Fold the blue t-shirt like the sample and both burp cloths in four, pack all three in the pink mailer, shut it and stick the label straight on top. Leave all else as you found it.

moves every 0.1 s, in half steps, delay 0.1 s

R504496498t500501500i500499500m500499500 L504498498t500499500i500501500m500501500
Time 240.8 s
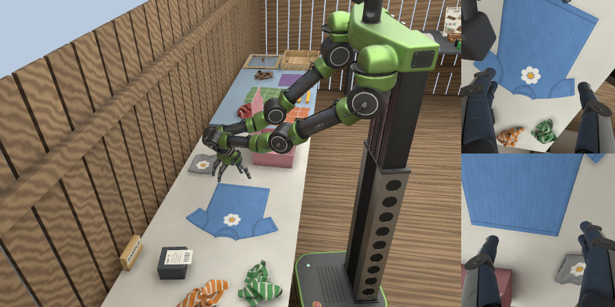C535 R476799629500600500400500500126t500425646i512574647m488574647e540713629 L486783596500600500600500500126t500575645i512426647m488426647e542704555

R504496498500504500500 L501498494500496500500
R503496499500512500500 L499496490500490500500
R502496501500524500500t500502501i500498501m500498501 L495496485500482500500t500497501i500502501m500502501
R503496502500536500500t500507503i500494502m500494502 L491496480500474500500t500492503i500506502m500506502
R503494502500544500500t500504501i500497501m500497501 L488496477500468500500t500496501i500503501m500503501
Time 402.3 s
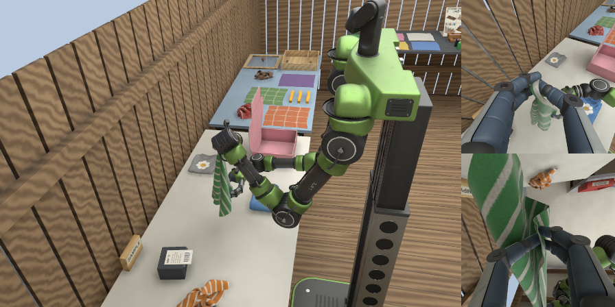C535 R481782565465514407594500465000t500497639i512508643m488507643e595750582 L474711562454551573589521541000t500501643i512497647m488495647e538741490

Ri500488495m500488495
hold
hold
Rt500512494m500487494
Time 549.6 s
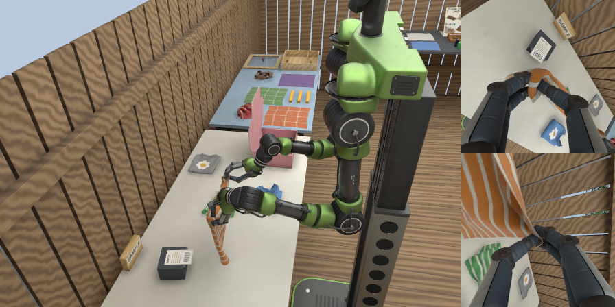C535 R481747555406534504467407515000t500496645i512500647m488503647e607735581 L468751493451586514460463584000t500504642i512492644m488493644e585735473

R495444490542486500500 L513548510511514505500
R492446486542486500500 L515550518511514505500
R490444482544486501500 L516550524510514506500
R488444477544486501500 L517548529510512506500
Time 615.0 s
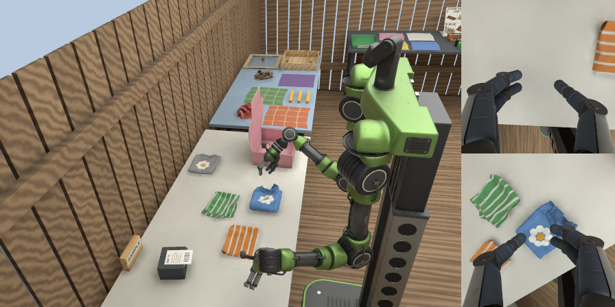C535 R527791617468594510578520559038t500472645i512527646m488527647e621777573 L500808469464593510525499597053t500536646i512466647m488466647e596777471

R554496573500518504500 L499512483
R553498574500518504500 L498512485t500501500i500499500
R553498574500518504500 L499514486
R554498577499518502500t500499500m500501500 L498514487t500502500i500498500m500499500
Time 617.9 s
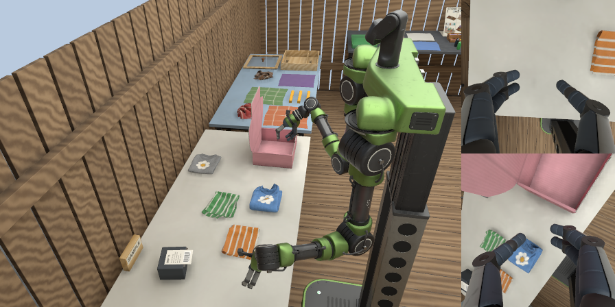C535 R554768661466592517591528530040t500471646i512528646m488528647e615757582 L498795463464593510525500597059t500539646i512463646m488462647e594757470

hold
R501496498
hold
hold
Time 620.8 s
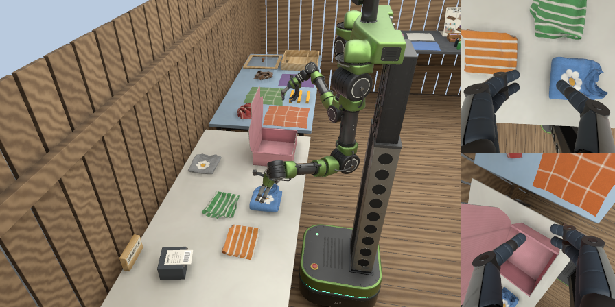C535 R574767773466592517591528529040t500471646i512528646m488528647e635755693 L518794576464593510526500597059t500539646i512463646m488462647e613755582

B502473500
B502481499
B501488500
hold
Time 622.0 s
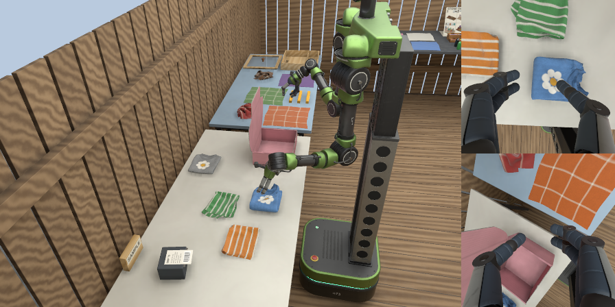C535 R576767786466592517591528529040t500471646i512528646m488528647e638755707 L520794589464593510526500597058t500538646i512463647m488463647e616755596

L501550498499500495500t500497500i500503500m500503500
L501556498499500495500t500495500i500504500m500504500
L500558500497500493500t500488498i500509499m500509499
L502560501497498493500t500498500i500502500m500502500
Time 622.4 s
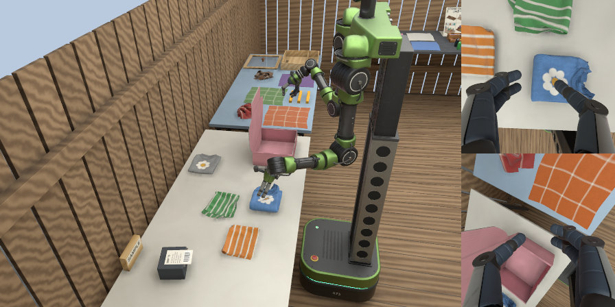C535 R577767786466592518591528530040t500471646i512528646m488528647e638755707 L520801589466594509526499597052t500535645i512466647m488466647e615755595

L502560501497498493500t500492498i500507499m500507499
L503560499499500495500t500502501i500501500m500501500
L501560498499500495500
L501562498i500499501
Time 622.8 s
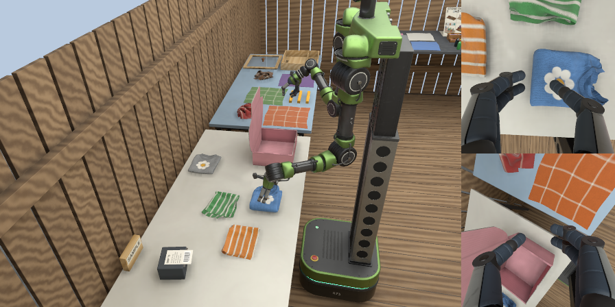C535 R576767786466592518591528530040t500471646i512528646m488528647e638755707 L520813589470595508525500597039t500528645i512472646m488472646e613755595

L501562498
L503560499
L503558499
L502550501
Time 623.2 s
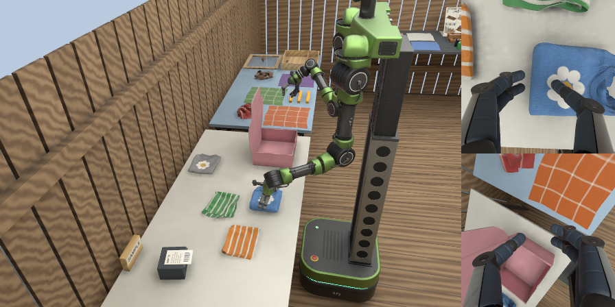C535 R576767786466592518591528530040t500471646i512528646m488528647e638755707 L520823589472596508525500597042t500530645i512471647m488472646e612755594

L502540501
L503524499
hold
hold
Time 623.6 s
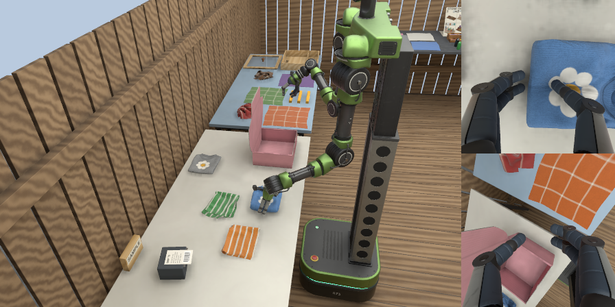C535 R576767786466592518591528530040t500471646i512528646m488528647e638755707 L520829589472596508525500597041t500530645i512471647m488472646e611755594

hold
L502502501
Lt500496499i500504499m500503500
L502502504t500497501i500504500m500502501
Lt500496499i500504499m500503500
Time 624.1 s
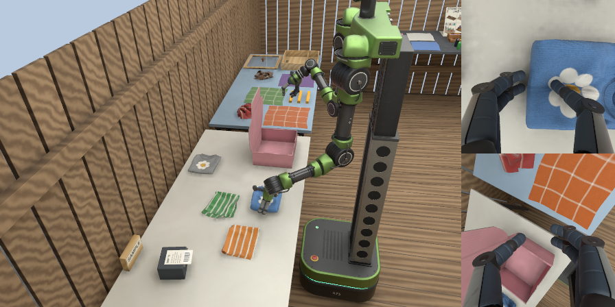C535 R576767786466592518591528529040t500471646i512528646m488528647e638755707 L520830590472596508525500597037t500528645i512474646m488473646e611755594

L504500505t500488497i500509498m500509498
Lt500496500i500505500m500505500
L502502504m500504501
L502500504t500497500i500503500m500503500
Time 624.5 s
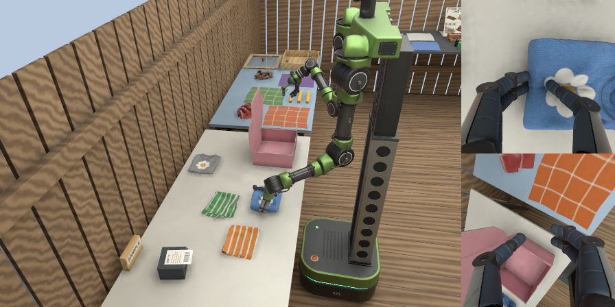C535 R576767786466592517591528529040t500471646i512528646m488528647e638755707 L520830590472596508525500597025t500521644i512479646m488479646e611755594

Lt500486495i500511496m500511496
L504500505t500478490i500518493m500518493
Lt500480491i500517494m500517494
L502500504t500487495i500512496m500512496
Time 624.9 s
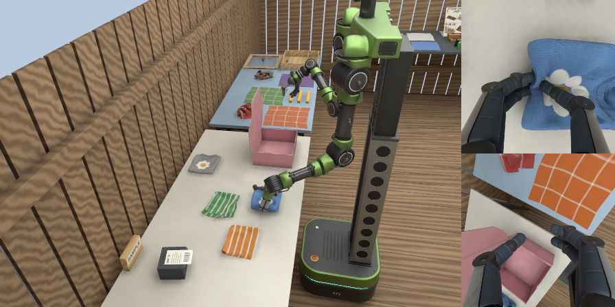C535 R576767786466592518591528530040t500471646i512528646m488528647e638755707 L520830591472596508525500597001t500508639i512490642m488489643e612755594

L502500504t500489496i500511497m500511497
L502500504m500511496
L502500504t500488495i500512496m500512496
L502500504t500487494i500513495m500513495
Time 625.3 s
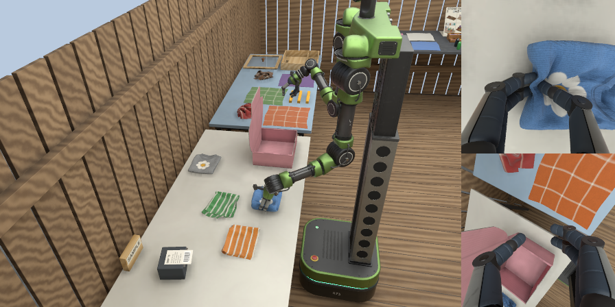C535 R577767786466592518591528530040t500471646i512528646m488528647e638755707 L521830592472596507525500597000t500507640i512491644m488490644e612755594

L502502504
L502502504i500513494m500514494
L504500505t500486493
hold
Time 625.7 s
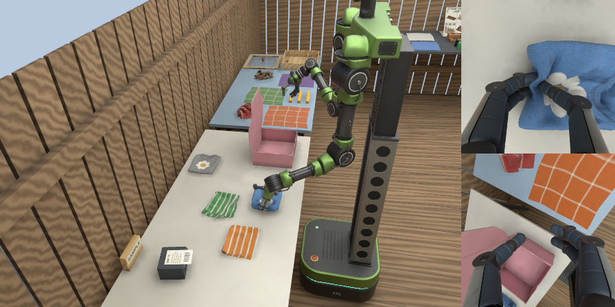C535 R576767786466592518591528530040t500471646i512528646m488528647e638755707 L521830593472596507525500597000t500507640i512491644m488490644e612755594

L503500502
hold
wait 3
L502492501
L502480504
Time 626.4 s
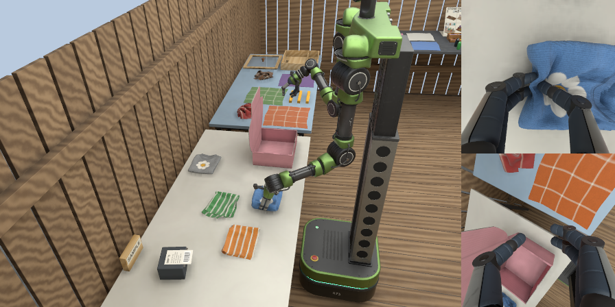C535 R577767786466592518591528530040t500471646i512528646m488528647e638755707 L521830593472596507525500597000t500507640i512491644m488490644e613755594

L503466507
L504454509
L506448513i500514494
L507446516
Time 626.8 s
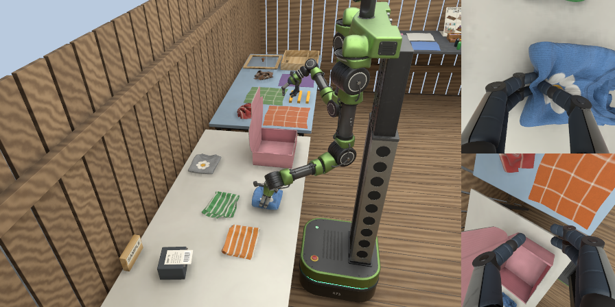C535 R576767786466592518591528530040t500471646i512528646m488528647e638755707 L521824594472596507525500597000t500507640i512491644m488490644e615755595

L506446518
L506446520
L507448523
L508448526
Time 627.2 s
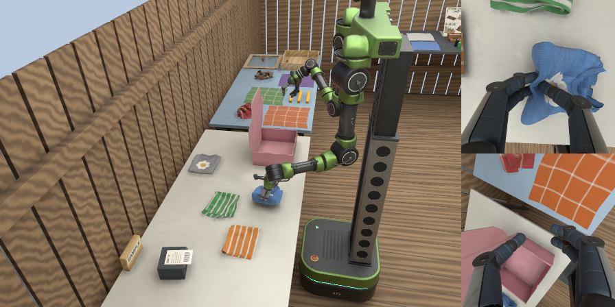C535 R577767786466592518591528529040t500471646i512528646m488528647e638755707 L522815597472596507525500597000t500507640i512491644m488490644e618755595

L509448527
L508448529
L508450529
L507452530
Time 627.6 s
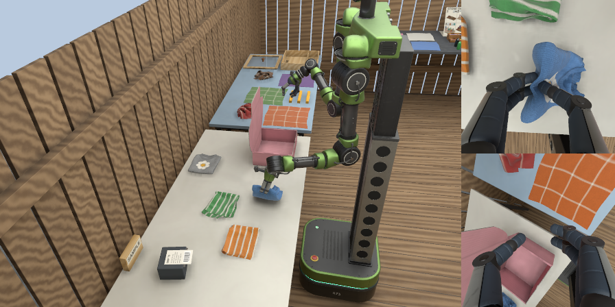C535 R576767786466592518591528530040t500471646i512528646m488528647e638755707 L523808602472596507525500597000t500507640i512491644m488490644e619755595

L509452531
L509454531
L509454531
L509454531
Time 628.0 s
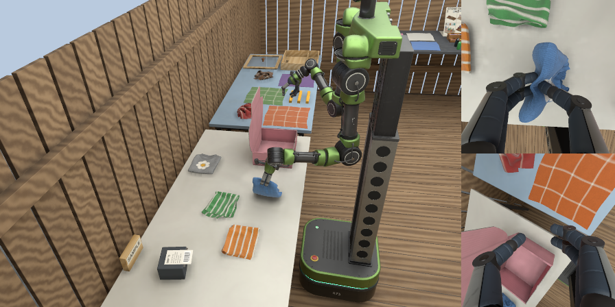C535 R576767786466592518591528530040t500471646i512528646m488528647e638755707 L524799608472596507525500597000t500507640i512491644m488490644e621754595

L510454534
L510456534
L510458534502500501500
L510458534
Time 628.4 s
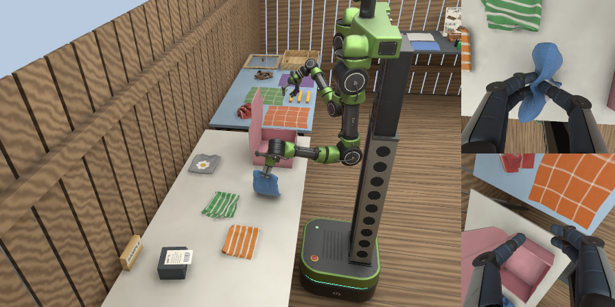C535 R577767786466592518591528530040t500471646i512528646m488528647e638755707 L525793613472596507525500597000t500507640i512491644m488490644e622754594

L510458537
L512458538
L511458540
L511460540
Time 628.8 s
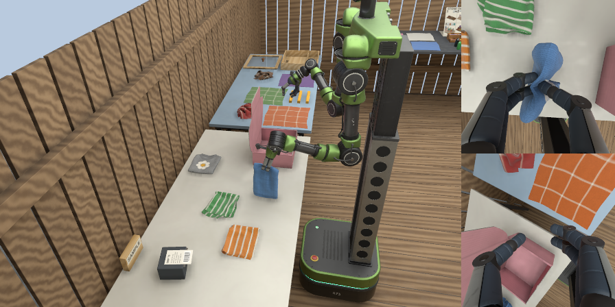C535 R576767786466592518591528530040t500471646i512528646m488528647e638755707 L527785620471595508525500597000t500507640i512491644m488490644e622754593

L511460540502500501500
L512460542
L512462542
L512464542
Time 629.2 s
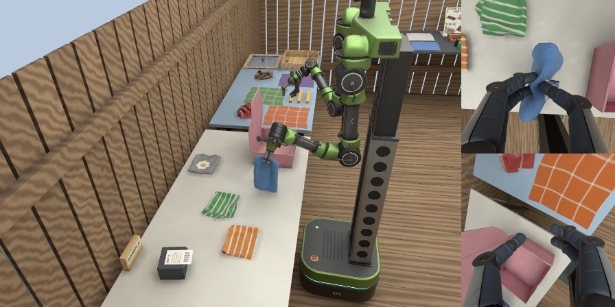C535 R576767786466592518591528529040t500471646i512528646m488528647e638755707 L528779627471595508525500597000t500507640i512491644m488490644e620754593

L511470535
L508476529
L507484516
L503492507502500501500
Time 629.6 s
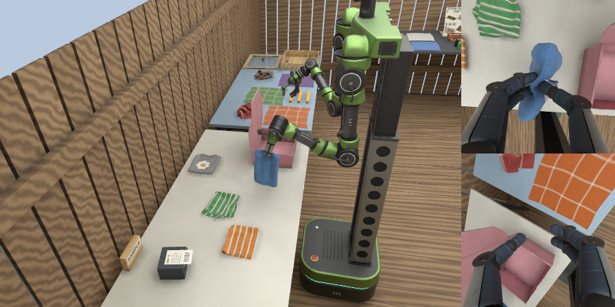C535 R577767786466592518591528529040t500471646i512528646m488528647e638755707 L530774633471595508525500597000t500507640i512491644m488490644e619755592

hold
hold
hold
hold
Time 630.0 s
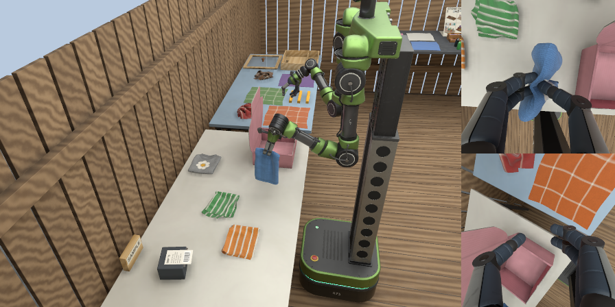C535 R577767786466592518591528529040t500471646i512528646m488528647e638755707 L530773633470595508525499597000t500507640i512491644m488490644e619755592

hold
L502500497
hold
hold
